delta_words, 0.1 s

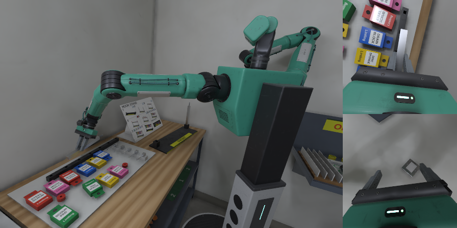R 612 56 1163, 69 57 44, -67 74 9, 110. L -474 511 800, -24 88 -41, -94 -10 34, 19. Base. Camera 608, 3 31 95, 100 -9 0

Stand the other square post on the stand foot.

R away 1 tipaway 0 L right 45 up 25 away 19 tipaway 9 ccw 6 tipleft 2 close 19 B500500500
